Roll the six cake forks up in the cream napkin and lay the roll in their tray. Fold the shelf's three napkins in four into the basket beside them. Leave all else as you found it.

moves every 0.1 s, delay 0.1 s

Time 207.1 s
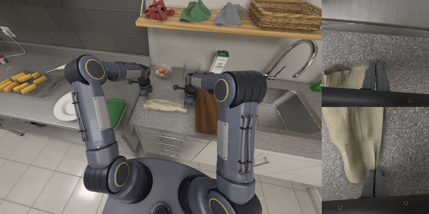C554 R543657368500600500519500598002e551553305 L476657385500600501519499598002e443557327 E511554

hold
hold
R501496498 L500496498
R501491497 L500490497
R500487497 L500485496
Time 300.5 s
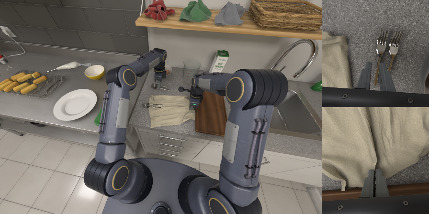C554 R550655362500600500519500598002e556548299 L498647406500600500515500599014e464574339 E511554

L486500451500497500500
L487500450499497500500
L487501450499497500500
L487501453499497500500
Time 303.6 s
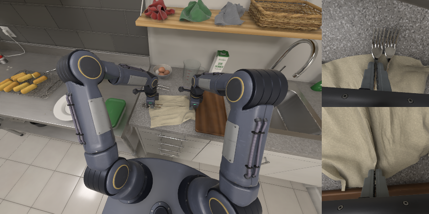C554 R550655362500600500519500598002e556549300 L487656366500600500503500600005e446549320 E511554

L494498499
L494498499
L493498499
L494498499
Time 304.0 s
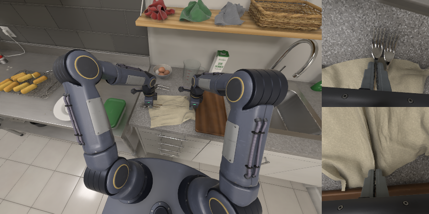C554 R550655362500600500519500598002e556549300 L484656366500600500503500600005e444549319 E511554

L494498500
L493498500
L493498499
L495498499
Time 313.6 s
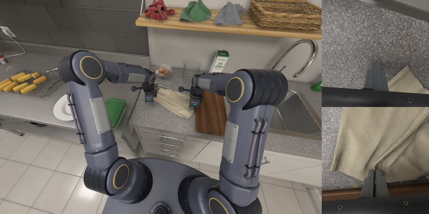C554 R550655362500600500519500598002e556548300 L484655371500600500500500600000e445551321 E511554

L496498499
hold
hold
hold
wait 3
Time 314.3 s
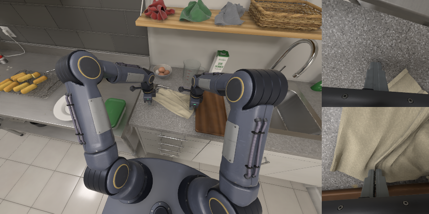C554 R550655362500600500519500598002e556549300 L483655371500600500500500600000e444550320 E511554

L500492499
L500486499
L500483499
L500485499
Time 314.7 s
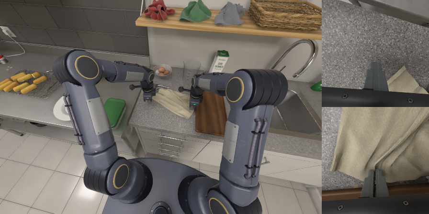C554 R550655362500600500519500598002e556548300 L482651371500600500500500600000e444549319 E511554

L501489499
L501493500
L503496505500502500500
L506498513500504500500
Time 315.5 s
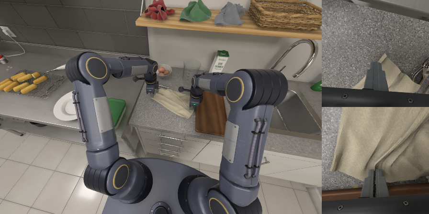C554 R550655362500600500519500598002e556549300 L488647384500600499507501600000e447553324 E511554

L521501549501505500500
L521501548501505500500
L519501544501504500500
L517501538501504500500
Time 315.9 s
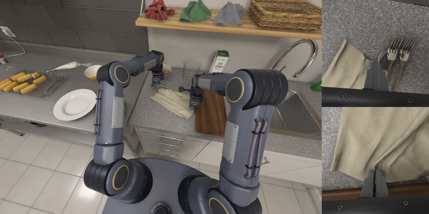C554 R550655362500600500519500598002e556548299 L496648404500600500513500599000e458568336 E511554

L513501529501504500500
L508501519501504500500
L504502510
L501504503
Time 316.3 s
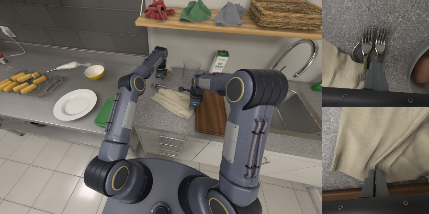C554 R550655362500600500519500598002e555548299 L501649416500600500519500598000e470585342 E511554

L499506499
L499507498
L500509498
L500509499
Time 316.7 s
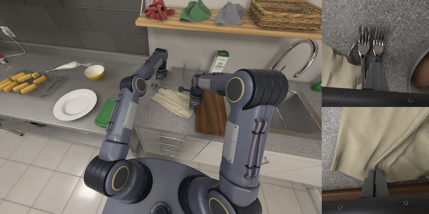C554 R550655362500600500519500598002e556548299 L501652416500600500519500598000e471588343 E511554

L500506499
hold
L500500498
hold
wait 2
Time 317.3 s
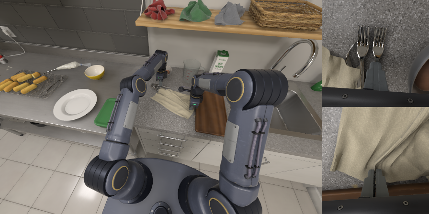C554 R550655362500600500519500598002e556548299 L501654416500600500519500598000e471589343 E511554

hold
hold
L500500498500500500514
hold
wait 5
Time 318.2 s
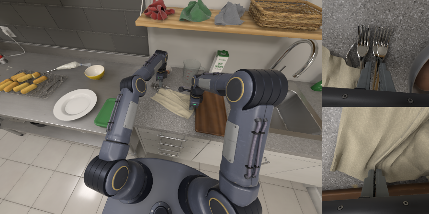C554 R550655362500600500519500598002e556548299 L501654416500600500519500598014e471589343 E511554

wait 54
L499490498
L499481498
L500479499
L500486498
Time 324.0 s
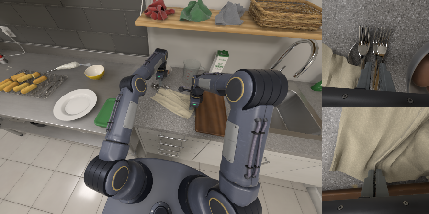C554 R550655362500600500519500598002e556548299 L501651416500600500519500598014e471587343 E511554

L496494493
L492499487
L489502483
L491503484
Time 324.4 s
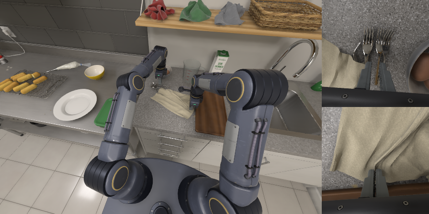C554 R550655362500600500519500598002e555548299 L500648414500600500519500598014e468582342 E511554

L494504490
L498505496
L500506499
L500508499
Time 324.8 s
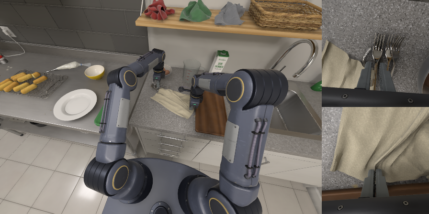C554 R550655362500600500519500598002e556548300 L497650410500600500519500598014e463576340 E511554

L500510499
L500510499
L500506499
L500502498
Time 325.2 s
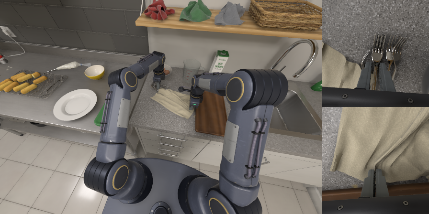C554 R550655362500600500519500598002e556548299 L497654410500600500519500598014e463578341 E511554

hold
hold
L500499499500500500494
hold
L500499499500500500494
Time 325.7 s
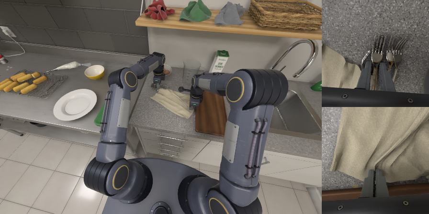C554 R550655362500600500519500598002e556548299 L497654410500600500519500598014e463578341 E511554

L500499498500500500496
hold
L500500499500500500497
hold
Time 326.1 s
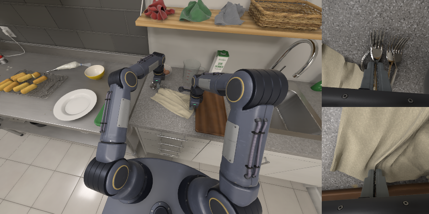C554 R550655362500600500519500598002e556548299 L497654410500600500519500598005e463578341 E511554

hold
hold
L500494499
L500488499
L500484499
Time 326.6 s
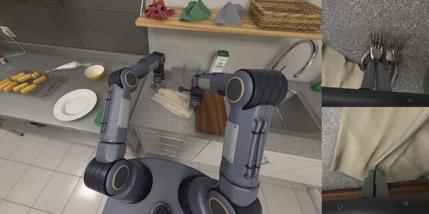C554 R550655362500600500519500598002e556548299 L497653410500600500519500598005e464578341 E511554

L500485498
L500488498
L500491498
L498494496
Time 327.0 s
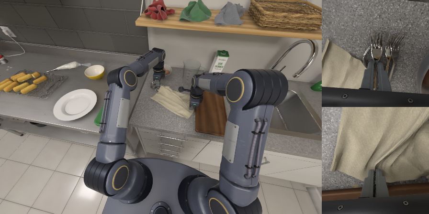C554 R550655362500600500519500598002e556548299 L497648410500600500519500598005e464576340 E511554

L496496491
L493497484e485487494
L491497478
L489498473
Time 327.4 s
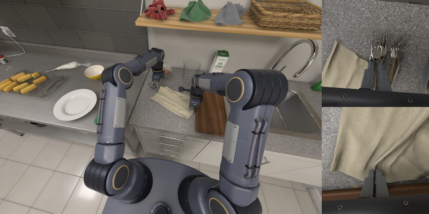C554 R550655362500600500519500598002e556548299 L495646405500600500519500598005e460572338 E511554

L489498472
L490498472
L492498474
L493499476
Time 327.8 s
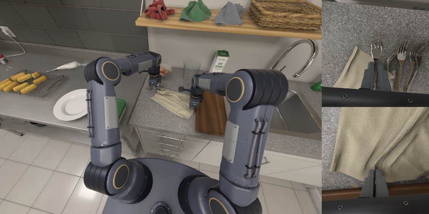C554 R550655362500600500519500598002e556548299 L491646394500600500519500598005e452562332 E511554

L493500478500499500500
L494502479
L495503479500498500500
L495504479
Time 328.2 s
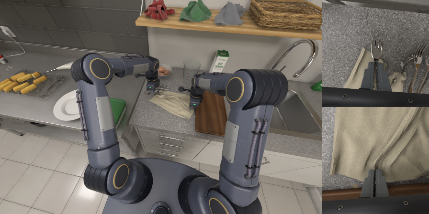C554 R550655362500600500519500598002e556548300 L488647385500600501518499598005e448556326 E511554

L495505479499499500500
L496506480499499500500
L497507480500498500500
L497507480
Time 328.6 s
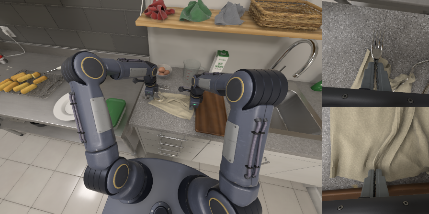C554 R550655362500600500519500598002e556548300 L486649377500600500516500599005e445552323 E511554

L497507481500499500500
L498504488
hold
hold
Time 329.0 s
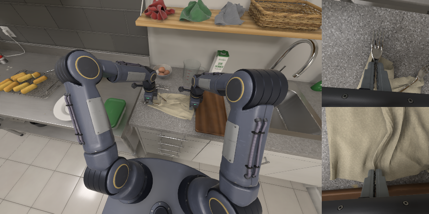C554 R550655362500600500519500598002e556548300 L485652371500600500514500599005e444550320 E511554

hold
R500493499 L499499499
R500487499 L497500500
R500486499 L495499500
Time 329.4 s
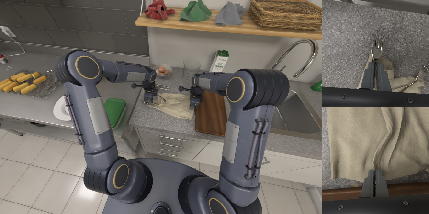C554 R550653362500600500519500598002e556548299 L485652371500600500514500599005e444550320 E511554

R500490499 L495499500
R501494499 L496499500
R503497498 L496499500
R505498498 L495499500
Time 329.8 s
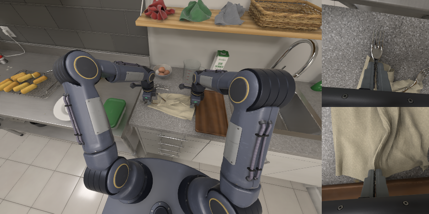C554 R550650362500600500519500598002e556547297 L483652372500600500514500599005e443550320 E511554

R506499498 L495499500
R507499497 L495499500
R508499497 L496499500
hold
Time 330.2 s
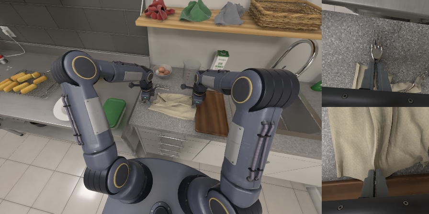C554 R553649361500600500519500598002e557546297 L481652372500600500514500599005e442550319 E511554

hold
L500499499
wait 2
R502500498 L499499499
R503500498
R504499498 L498499499
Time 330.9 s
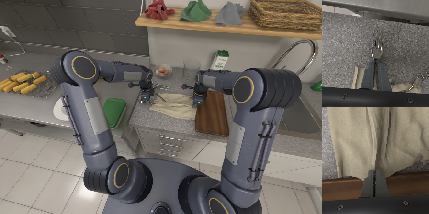C554 R554649361500600500519500598002e558546297 L480652372500600500514500599005e442550319 E511554

R503499499
R503499499 L498499499
R503499498 L498499500
R503499498 L498499500
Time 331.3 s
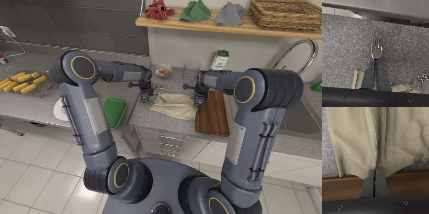C554 R555649361500600500519500598002e559546297 L479652372500600500514500599005e441550319 E511554

R503499498
R503500499 L498500499
R503500498
L499499499
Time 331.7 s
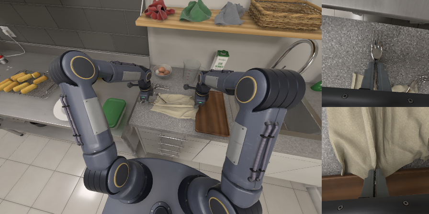C554 R556649361500600500519500598002e559546296 L479652372500600500514500599005e441550319 E511554

R501499499
hold
hold
R501499498 L499499499
R502499498
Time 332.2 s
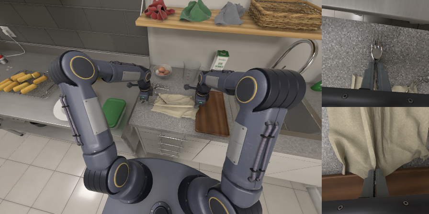C554 R557649361500600500519500598002e559546296 L478652372500600500514500599005e441550319 E511554

R503499498 L499499499
R504499499 L499499500
R503499499 L498499500
R503500498
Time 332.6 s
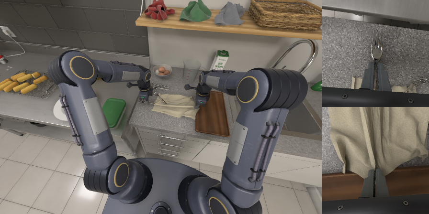C554 R558649361500600500519500598002e560546296 L478652373500600500514500599005e441550319 E511554

R503500498 L498499499
R504499498
R503499499
R502500499500500499500
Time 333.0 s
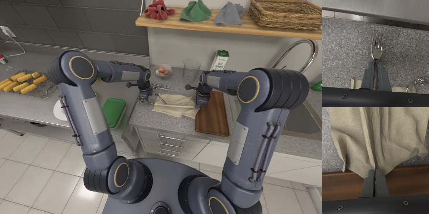C554 R558649360499600500519500598002e560546296 L478652373501600500514500599005e440550319 E511554

hold
hold
R502499498 L498500499
R503499498
L497499499
